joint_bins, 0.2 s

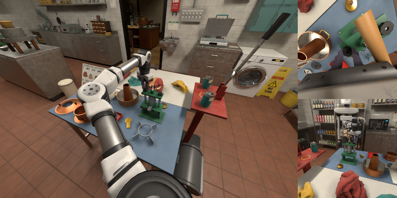R joints -48 104 88 73 77 95 13, 839 109 266, 1 0 -100, -62 -78 0, 27. Torso joints 595. Base. Head 7 41. Camera 254 10 675, 75 9 -66, 12 -99 0

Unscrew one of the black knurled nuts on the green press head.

127 132 133 129 123 123 38 38 128 128 128 128 128 128
